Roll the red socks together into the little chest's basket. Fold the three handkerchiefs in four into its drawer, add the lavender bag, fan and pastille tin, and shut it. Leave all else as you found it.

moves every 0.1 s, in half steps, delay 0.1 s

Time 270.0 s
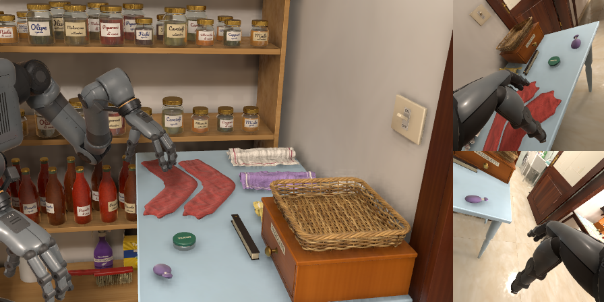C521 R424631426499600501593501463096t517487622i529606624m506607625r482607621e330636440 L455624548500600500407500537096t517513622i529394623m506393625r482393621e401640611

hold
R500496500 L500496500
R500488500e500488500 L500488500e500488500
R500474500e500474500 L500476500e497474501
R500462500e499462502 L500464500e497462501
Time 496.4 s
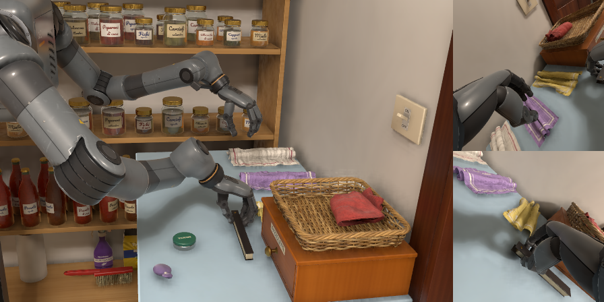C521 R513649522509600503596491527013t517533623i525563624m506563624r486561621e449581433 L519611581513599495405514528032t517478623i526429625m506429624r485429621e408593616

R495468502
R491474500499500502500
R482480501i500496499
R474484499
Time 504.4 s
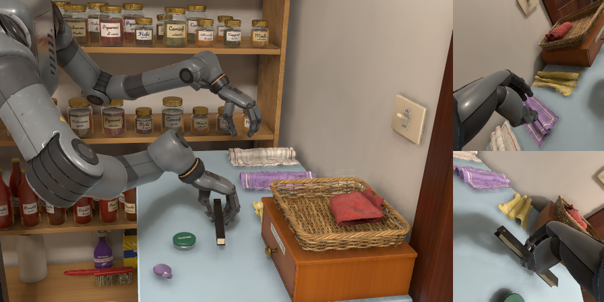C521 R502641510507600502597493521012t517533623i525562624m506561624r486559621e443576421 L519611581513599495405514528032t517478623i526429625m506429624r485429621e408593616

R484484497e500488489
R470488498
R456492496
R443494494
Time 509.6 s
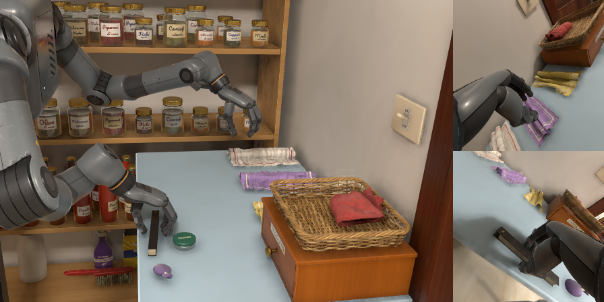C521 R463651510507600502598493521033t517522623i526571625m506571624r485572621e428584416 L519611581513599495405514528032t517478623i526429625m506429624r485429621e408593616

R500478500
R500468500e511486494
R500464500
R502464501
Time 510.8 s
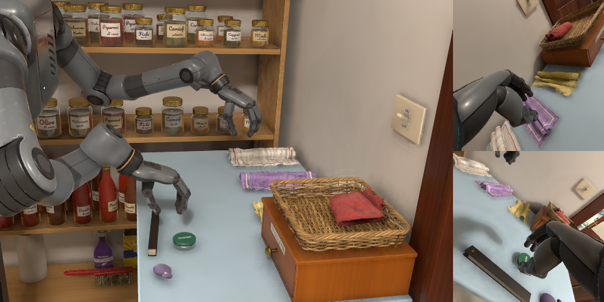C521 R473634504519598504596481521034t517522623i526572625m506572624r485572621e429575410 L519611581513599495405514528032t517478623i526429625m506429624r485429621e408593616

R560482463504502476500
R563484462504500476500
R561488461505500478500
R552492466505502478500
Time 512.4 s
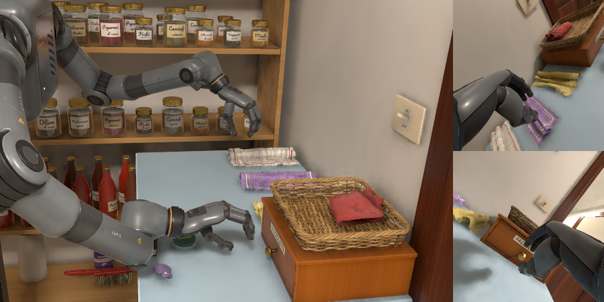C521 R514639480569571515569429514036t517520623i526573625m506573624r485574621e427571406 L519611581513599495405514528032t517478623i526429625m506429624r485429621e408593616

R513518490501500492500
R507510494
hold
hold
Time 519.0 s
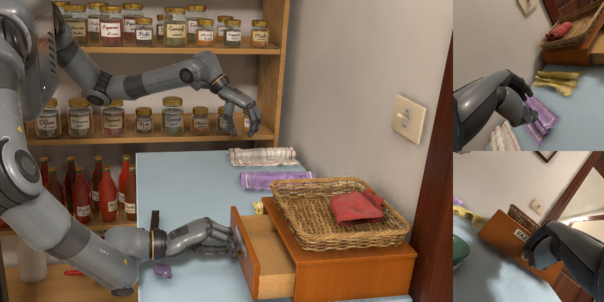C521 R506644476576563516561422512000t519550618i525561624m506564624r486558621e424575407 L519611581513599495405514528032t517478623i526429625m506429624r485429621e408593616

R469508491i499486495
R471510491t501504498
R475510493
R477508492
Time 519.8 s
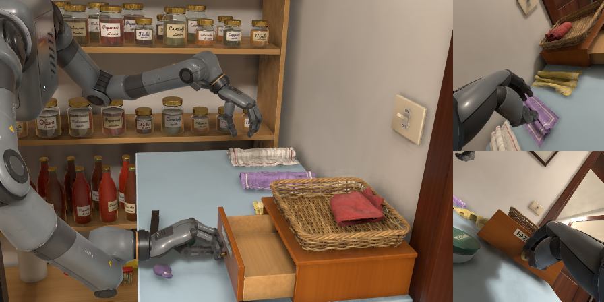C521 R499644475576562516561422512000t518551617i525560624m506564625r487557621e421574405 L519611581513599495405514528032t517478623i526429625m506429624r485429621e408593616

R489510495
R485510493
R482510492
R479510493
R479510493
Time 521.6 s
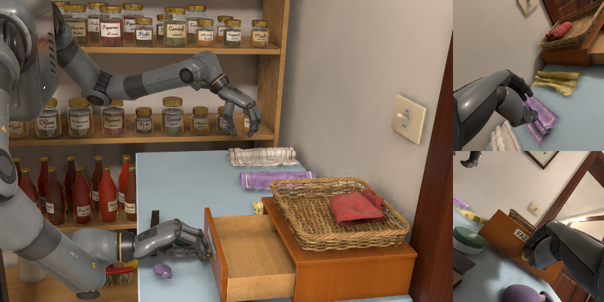C521 R491644473577562516561422512000t518551617i525561625m506564625r487557621e418572403 L519611581513599495405514528032t517478623i526429625m506429624r485429621e408593616

R484510493
R484510493
R482510492
R484512493
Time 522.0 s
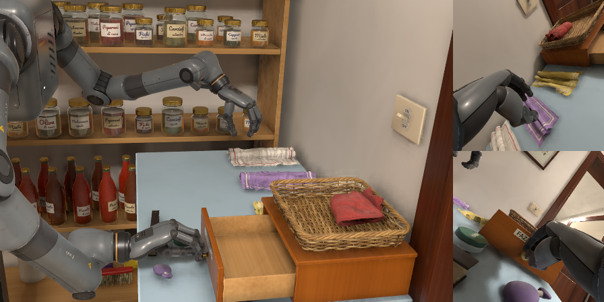C521 R489644473577562516561422512000t518551617i525561625m506564625r487557621e417572403 L519611581513599495405514528032t517478623i526429625m506429624r485429621e408593616

R485512493
hold
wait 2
R492508494
R494504495t501502499i499487495
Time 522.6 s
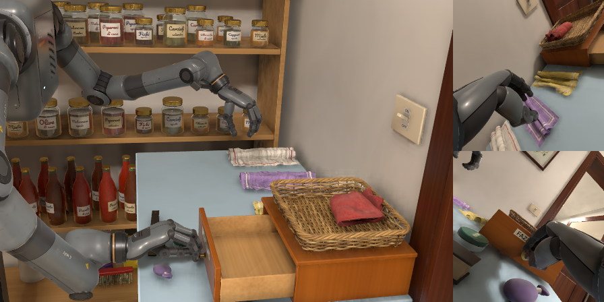C521 R488644472577562516561422511000t519551617i525561625m506564625r487557621e416572403 L519611581513599495405514528032t517478623i526429625m506429624r485429621e408593616

R495500496t501500500i499489496m500492497
R497494497t500499500i499492497m500495498
R497486497t500501499i500498499m500499499
R496480498t500501499i500501500m500502500
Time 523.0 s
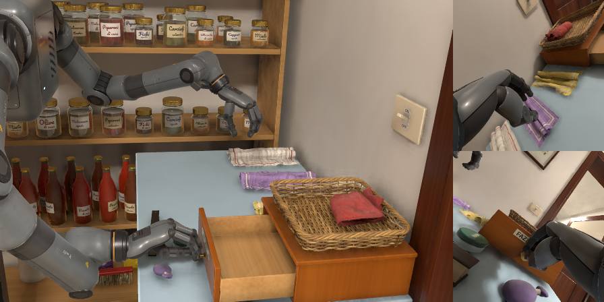C521 R488644472576563516562423512000t519549618i525559624m506563625r487557621e416571402 L519611581513599495405514528032t517478623i526429625m506429624r485429621e408593616

R493472501498500504500t500499500i500505501m500503500r500502500
R494466504498500505500t499488504i501506501m500505501r499507500
R496460505499500508500t499484505m500503500r499508500 L498502504
R495456506498500510500t499484505i500503500m500501500e505456485 L498504505500498500500t500499500i500501500
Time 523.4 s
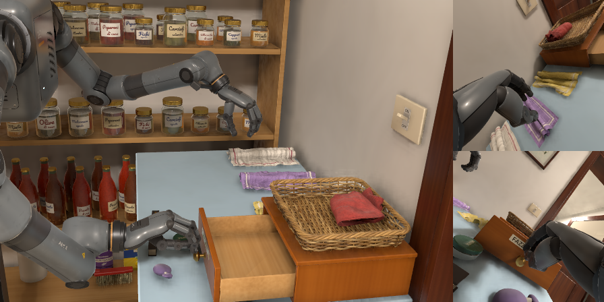C521 R486638472574565515564424512000t518547618i525562624m506565624r486559621e415566400 L519611581513599495405514528032t517478623i526429625m506429624r485429621e408593616

R493456506497500512500t499487503i500504500m500501500r500505500 L496504509500496500500
R494460508496500514500i500503500 L492506512500496500500
R497466512498498514500t500494501i500503500m500502500r500503500 L491508516499494502500
R500470515496496514500 L489510519499492502500r500501500
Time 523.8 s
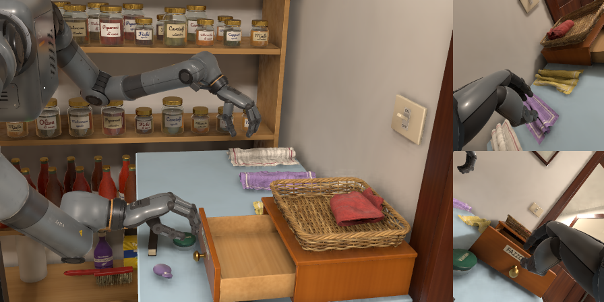C521 R485629474568572513571431514021t517529623i525566624m506567624r486567621e416557397 L518612583513599496405514526030t517477623i526430625m506429624r485429621e406593616

R506474525496496514500m500501500 L486512522501492503500m500501500
R512474538496494514500 L485512524501492503500
R514474552495492515500t500499500 L485514528502490501500
R519476561495492515500 L484516530499488502500
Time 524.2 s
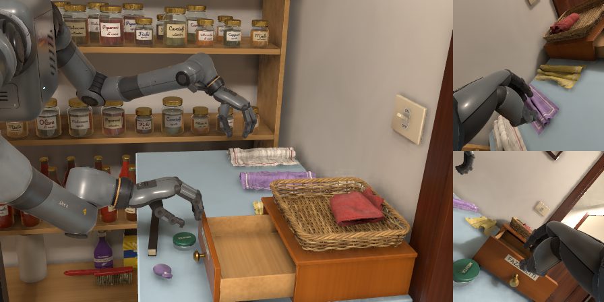C521 R486624479559579514577439518025t517526624i525568624m506568624r486568621e418552396 L515614587512599497403513521030t517477623i526430625m506430624r485430621e403594617

R524476570495494517500 L482516531499488502500t500499500
R528478576495494517500e548534526 L482516531501488503500
R530480581496492518500 L481518533501488503500
R531482584496492518500 L480518535501486503500i500501500
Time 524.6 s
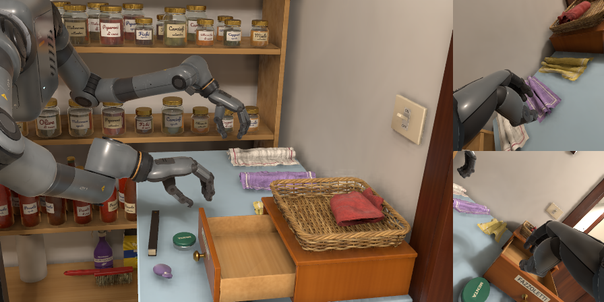C521 R491619493548587513583451525026t517526623i525568624m506568624r486568621e425558400 L511617594511599498401511512029t517476623i526430625m506430624r485430621e397595618

R532484586495492517500 L480518535499486502500m500501500
R532486585495492517500e571532558 L480518535499486502500
R531490582495494515500e571524562 L479518537501486503500
R530494579496494514500e566518564 L478518534501488503500r500501500
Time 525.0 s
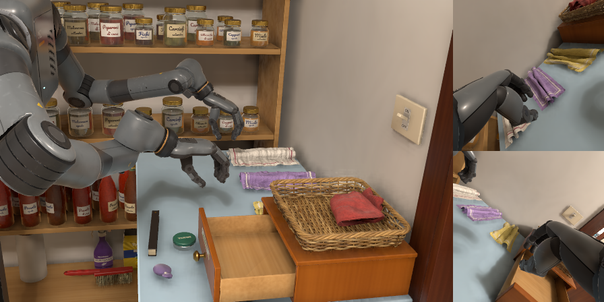C521 R497616512534593512587463532026t517526623i525568624m506568624r486568621e439566411 L507621602510600499401510502028t517476623i525431625m506431624r485430621e392596618

R532500580496492514500 L478518534501488503500
R535506583494492513500 L480518535501486503500
R537512589494492513500 L481516533499488502500
R541518595494492513500 L482516531499488502500
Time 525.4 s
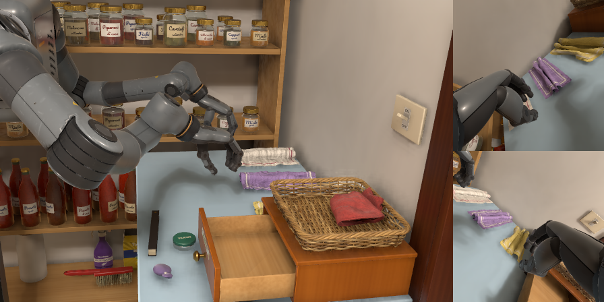C521 R504617529524597510589474538026t517526623i525568624m506568624r486568621e453570426 L502625609508600500401508492028t517476623i525431625m506431624r485431621e387597619

R546524599494490513500e549502601 L484516530501488503500t500499500
R546530599494490513500e543496605 L483516528501490503500
R545532595495492511500e532496604 L484514526499490502500
R543534591496492509500 L485512524499490502500r500501500
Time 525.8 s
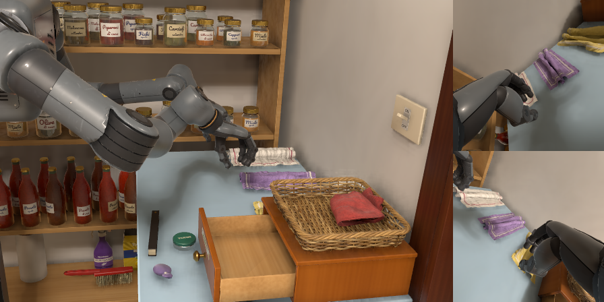C521 R513622550513599506588486545026t517526623i525568624m506568624r486568621e463571447 L498629616507600501402507484028t517475624i525431625m506431624r485431621e383597618

R541534584496494509500 L488510521501492503500i500501500m500501500
R538536576497494507500 L491508516501494503500
R531536564498496505500 L493506510
R526534551498498504500
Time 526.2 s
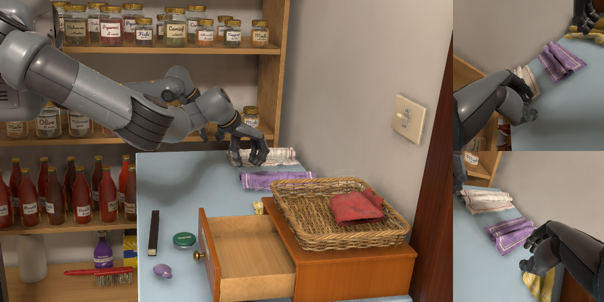C521 R521630569505600503586495551026t517526623i525568624m506568624r486568621e467570470 L496631620505600501403505478027t517475624i525432625m506432624r486432621e381597618

R519530537
R513530525500500500500
R511532520
R509532519
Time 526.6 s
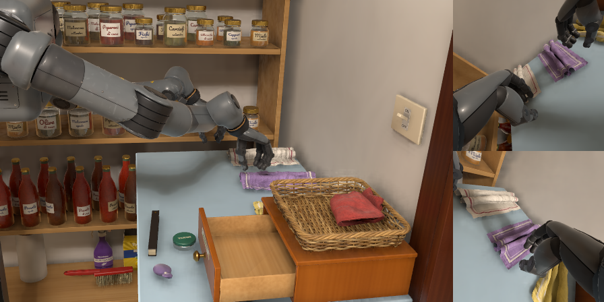C521 R525637578502600501585498552026t517526623i525568624m506568624r486568621e464570485 L495631621505600501403505477026t517475624i525432625m506432624r486432621e380597618

R505532518
R504530515
R504526511
R504520506
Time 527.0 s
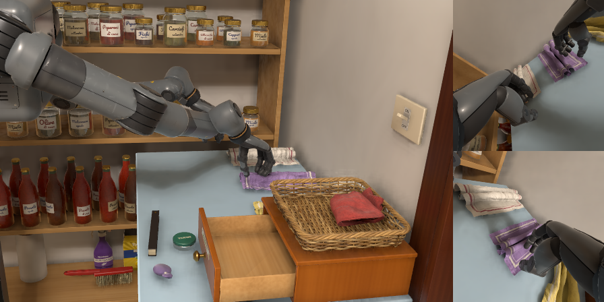C521 R526644582502600501585498552026t517526623i525568624m506568624r486568621e460572493 L495631621505600501403505477026t517475624i525432625m506432624r486432621e380597618

hold
R500504500500500500500
hold
hold
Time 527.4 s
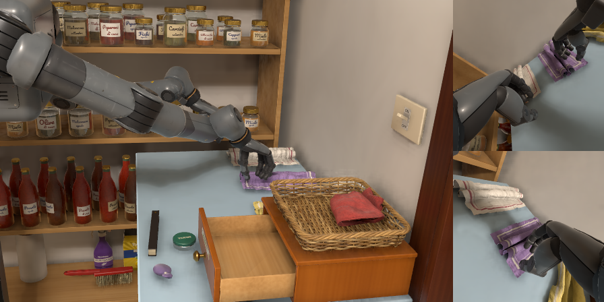C521 R527647583502600502585497552026t517526623i525568624m506568624r486568621e458572497 L495631621505600501403505477026t517475624i525432625m506432624r486432621e380597618

hold
R498504499
R498510499
R496514498e499500502
R495516496e502498501
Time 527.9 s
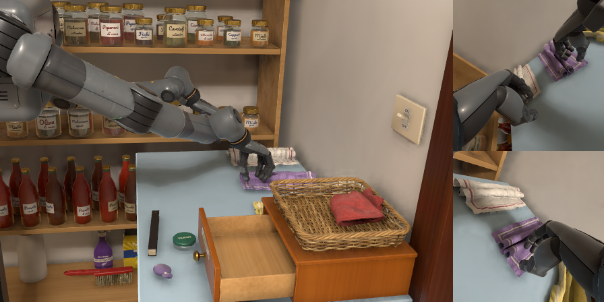C521 R527648583502600502585498552026t517526623i525568624m506568624r486568621e457573497 L495631621505600501403505477026t517475624i525432625m506432624r486432621e380597618

R497516497e502498501
R496514498e498500504
R496512498e499498502
R498508499e501496503 L500498500
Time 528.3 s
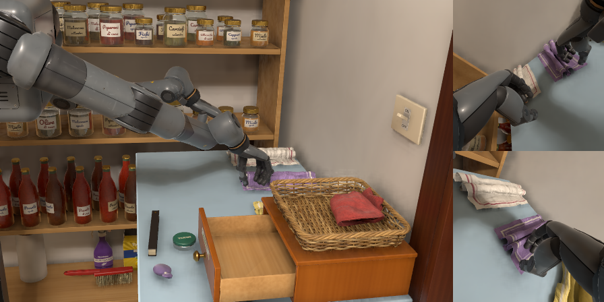C521 R526651583502600502585497552026t517526623i525568624m506568624r486568621e457573498 L495631621505600501403505477026t517475624i525432625m506432624r486432621e380598618

Re501496503
hold
R501500498
hold
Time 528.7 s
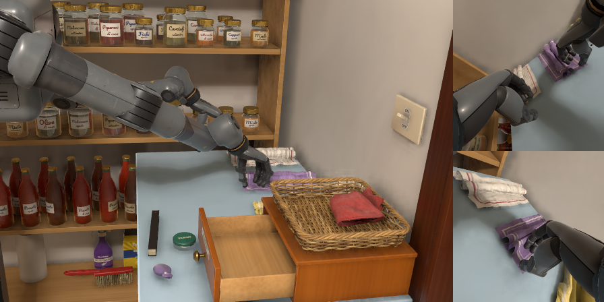C521 R525653582502600502585498552026t517526623i525568624m506568624r486568621e457572498 L495631621505600501403505477026t517475624i525432625m506432624r486432621e380597618

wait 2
R500502500
Re502494501
R498502499
hold
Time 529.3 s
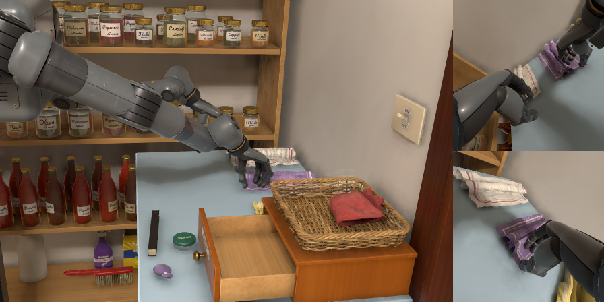C521 R525653582502600501585498552026t517526623i525568624m506568624r486568621e457572498 L495631621505600501403505477026t517475624i525432625m506432624r486432621e380597618

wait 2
Rt500503500i500499500r500496500
Rt501511497i500495499m500497499r500495500e504492502
Rt501519495i499490498m500495499
Rt502519494i499490497m500494498r500497500
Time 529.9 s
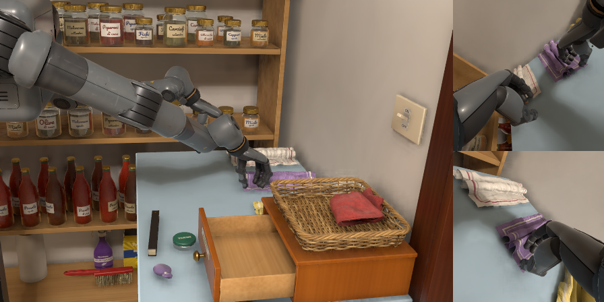C521 R525653582502600501586498552022t517529623i525566624m506568624r486565621e458571498 L495631621505600501403505477026t517475624i525432625m506432624r486432621e380597618

Rt501511497i500494498m500496499r500498500
R500500500t499487504i500505502m500501501r500501500
Rm500502502
Rt499489504i501506502m500503501r500498500e504492502
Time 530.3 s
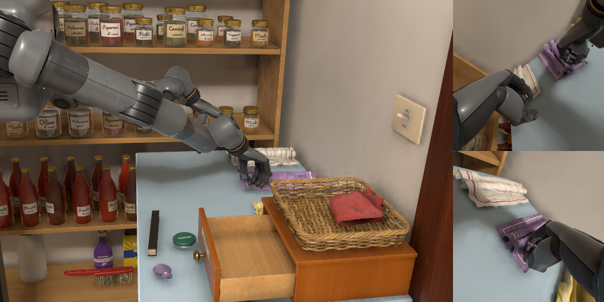C521 R525653582502600501585498552001t518543619i525559622m506563623r486563621e458570498 L495631621505600501403505477026t517475624i525432625m506432624r486432621e380597618

R500500500t500502500i500501500m500499500r500496500
Rt500501500i500499500m500498500r500498500
Rt500503499m500499500r500498500
Rt501511497i500494498m500498499
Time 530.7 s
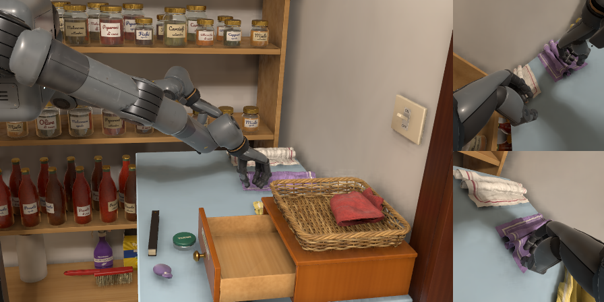C521 R525653582502600501585498552013t517534623i525563624m506563624r486561621e459569499 L495631621505600501403505477026t517475624i525432625m506432624r486432621e380597618

Rt502520493i499489497m500495498r500498500
Rt502521492i499488496m500494498
Rt499490503i500504502m500501501r500501500
Rt499494503i500502501m500502501r500498500
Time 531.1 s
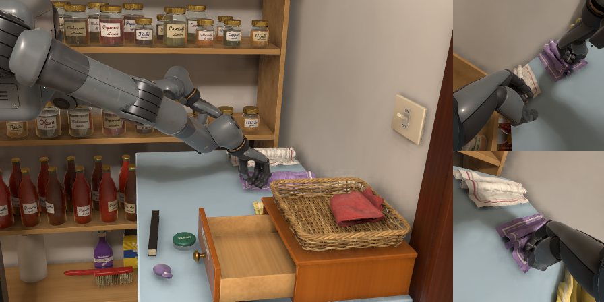C521 R525653582502600501585498552000t518547619i524557623m506558622r486559621e459569499 L495631621505600501403505477026t517475624i525432625m506432624r486432621e380597618

Rt499488504i500503502m500502502r500499500
Rt500498501i500501500r500497500
Rt501508497i500495498m500497499r500498500
R500500500t500499501i500497500m500496500r500499500
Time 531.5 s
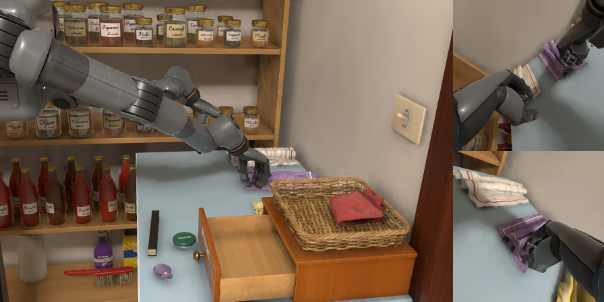C521 R525653582502600501585498552007t517537623i525560624m506561624r486558621e459569499 L495631621505600501403505477026t517475624i525432625m506432624r486432621e380597618

Rt500501500i500499500m500499500r500498500
Rt501506498i500497499m500498499
Rt500497501i500501500m500501500r500499500
Rt500502500i500498500m500498500r500498500
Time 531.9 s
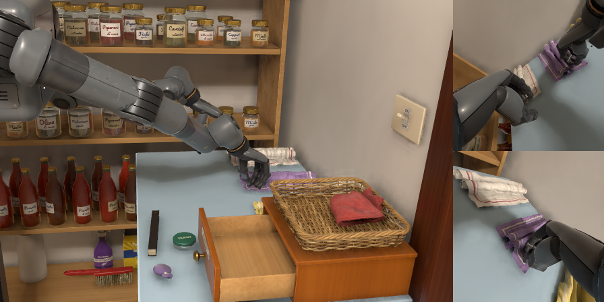C521 R525653582502600501585498552000t518543621i524556623m506558623r487556621e458569499 L495631621505600501403505477026t517475624i525432625m506432624r486432621e380597618

Rt499495502i500502501m500500501r500498500
Rt499501501i500498501m500496501r500495500
Ri500498501m500496500r500495500
Rt500503500i500497500m500495500r500495500
Rt500504500i500495500m500495500r500496500
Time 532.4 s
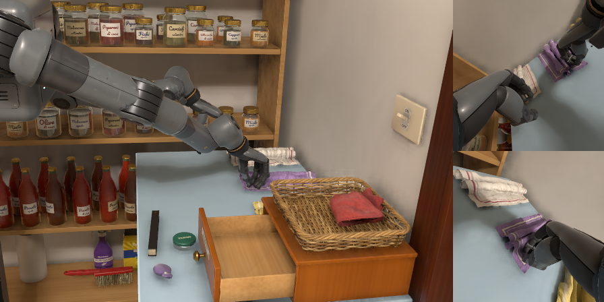C521 R525653582502600501585498552000t517540623i524556625m506555625r487551621e458569499 L495631621505600501403505477026t517475624i525432625m506432624r486432621e380597618

Ri500495500m500495500
Rt500504500i500495500m500495500
Rt501505499i500495498m500498499
Rt502514495i499491496m500496497
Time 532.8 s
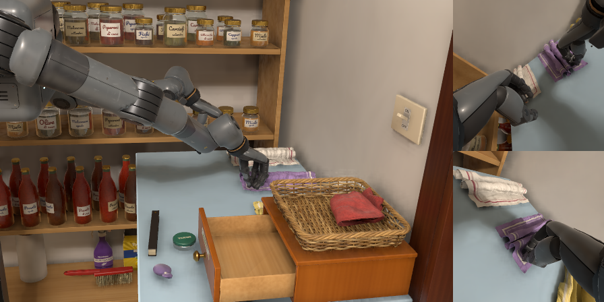C521 R525653582502600501585498552000t516541624i524553626m506551625r487548621e458569499 L495631621505600501403505477026t517475624i525432625m506432624r486432621e380597618

Rt503524490i499486494m500493496
Rt501504498i500497499m500500499r500502500
Rt501506498i500496498m500499499r500504500
Rt501504498i500496498m500499499
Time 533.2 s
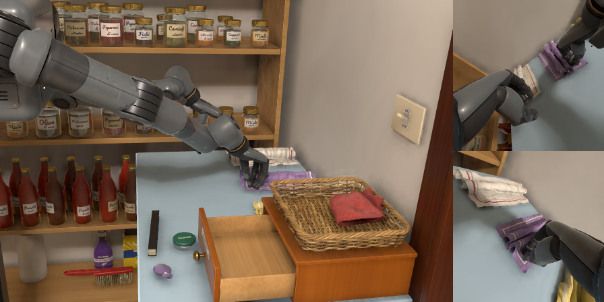C521 R525653582502600501585498552000t516543623i524552625m506551625r487548621e458569499 L495631621505600501403505477026t517475624i525432625m506432624r486432621e380597618

Rt502515494i499491496m500496498
Rt503518493i499489496m500495498
Rt503521491i499487495m500494497
R499496497t502512495i499492497m500497498
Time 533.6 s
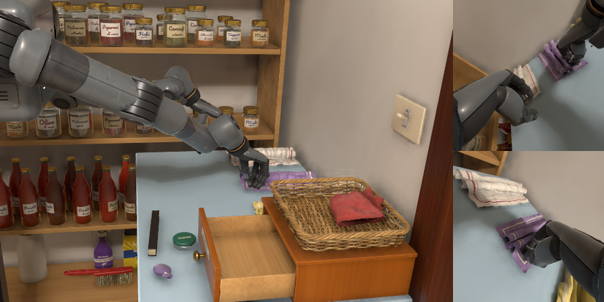C521 R525653582502600501585498552000t516544623i524552625m506551625r487551621e458569499 L495631621505600501403505477026t517475624i525432625m506432624r486432621e380597618

R497490497t501503499i500497499m500499500
R496486494t501499500i500499500m500501500
R494484493t501500499m500499500e521484477
R496484494m500499500
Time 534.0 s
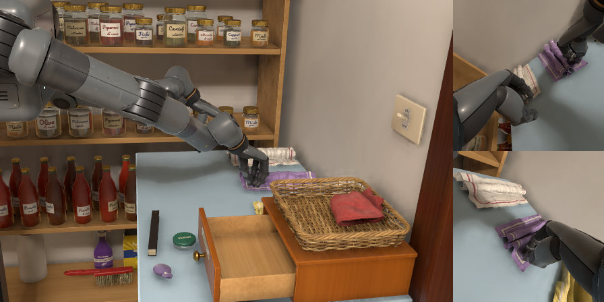C521 R525651581502600501585497552000t516542623i524553625m506552625r487551621e461568496 L495631621505600501403505477026t517475624i525432625m506432624r486432621e380597618

R496486494t500503499i500498499
R497490497i500498499
Rm500500499
hold
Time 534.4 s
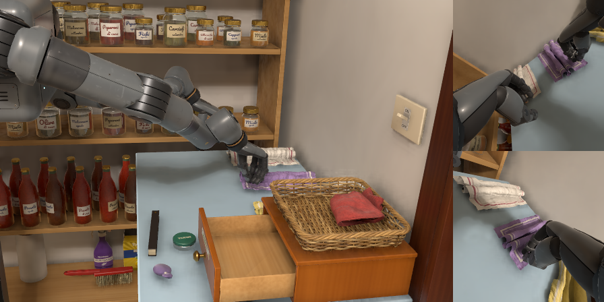C521 R524649581502600502585497552000t516542623i524552625m506551625r487551621e464566492 L495631621505600501403505477026t517475624i525432625m506432624r486432621e380598618

Rm500499499
hold
R500500500t501501499i500500499m500501500r500501500
R501500503t500499500i500501500r500502500
R501502503t500491500i501510501m500508500r499508500
R503504503t500495500i500503500m500503500r500503500
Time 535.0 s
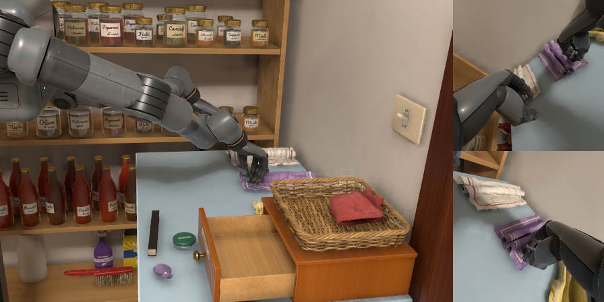C521 R524649581502600501585498552000t516541623i524554625m506552624r487553621e464566493 L495631621505600501403505477026t517475624i525432625m506432624r486432621e380597618

R503504503t500492500i501507500m500507500r499507500
R502502505t500497500i500501499m500502500r500502500
R503502503t501493501i501507500m500508501r499508500
R503504503t501498500i500502500m500503500r500503500
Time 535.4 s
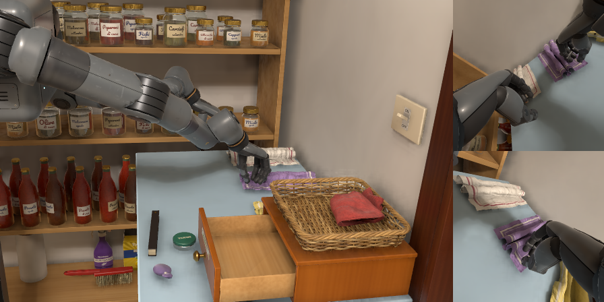C521 R525649582502600501586498552009t516534623i525560625m506559624r486559621e462566495 L495631621505600501403505477026t517475624i525432625m506432624r486432621e380598618

Rt501494500i501506500m500507500r499507500
R501502503t500494500i501506500m500506500r499506500
Rm500506500
hold
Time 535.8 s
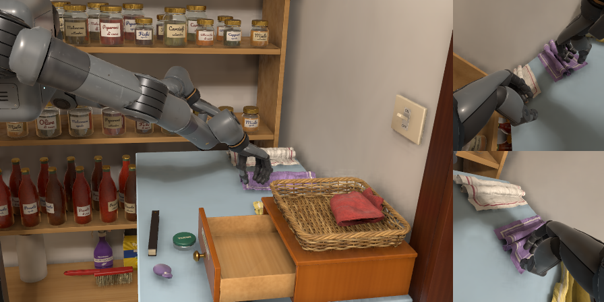C521 R525650582502600501585498552023t517527623i525567625m506567625r486567621e461567496 L495631621505600501403505477026t517475624i525432625m506432624r486432621e380598618

hold
hold
R500504500
R500510500
R498514499
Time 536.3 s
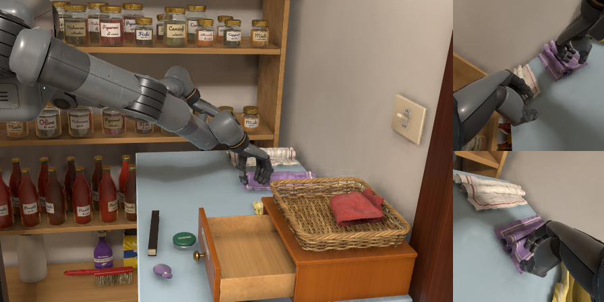C521 R525651582502600501586498552027t516525623i525569625m506569625r485569621e461567497 L495631621505600501403505477026t517475624i525432625m506432624r486432621e380598618

R500514500
R500512500
R500510500
hold
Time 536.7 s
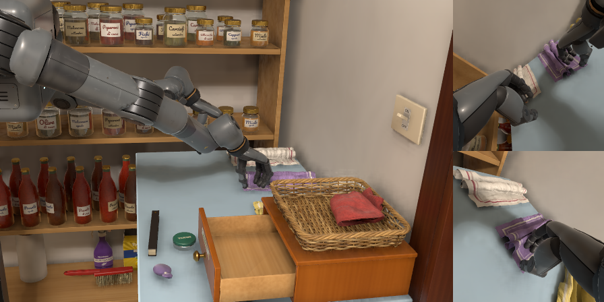C521 R525654582502600501585498552027t516525623i525569625m506569625r485569621e459569499 L495631621505600501403505477026t517475624i525432625m506432624r486432621e380598618

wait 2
Rt501501500i500498500m500498500r500498500
Rt501507499i500496499r501494500
R500504500501500498500t502515497i499491498m500496499
Rt502524493i499487496m500494498
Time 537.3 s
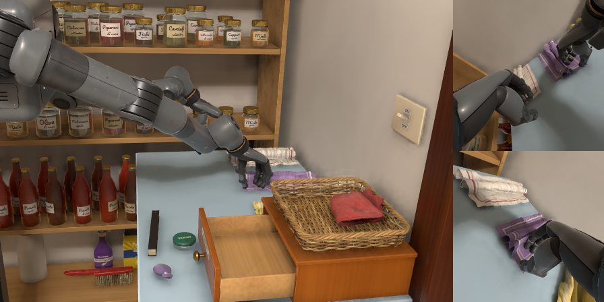C521 R525654582502600501585498552024t517526623i525567625m506567625r486567621e458569499 L495631621505600501403505477026t517475624i525432625m506432624r486432621e380598618

Rt502522492i499488496m500493497r500498500
R501500498t502515494i499491497m500494498r500497500
R498498499501500498500t501508497i499494498m500496499r500497500
Rt501504499i500495499m500498500r500497500
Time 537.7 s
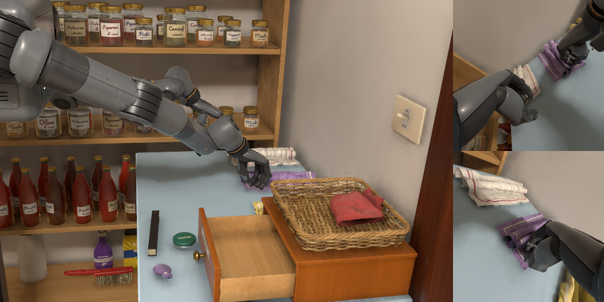C521 R525654582503600502585497552000t518547618i524557622m506560622r486562621e458570499 L495631621505600501403505477026t517475624i525432625m506432624r486432621e380598618

R500500500t499488506i500503503m500501503
Rt499490506m500500503r500497500
R500500500t499491504i500501502m500499502r500498500
Rt500501500i500499500m500499500r500496500
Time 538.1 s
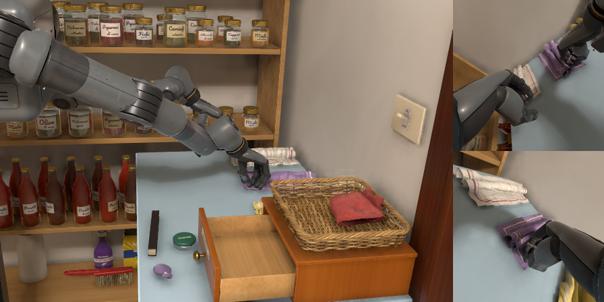C521 R525654582503600502585496552002t517541622i525558624m506560624r486559621e458570499 L495631621505600501403505477026t517475624i525432625m506432624r486432621e380597618

Rt501511496i499492497m500496498r500496500
Rt502519492i499488495m500495497
Rt503520491i499488495m500494497
hold
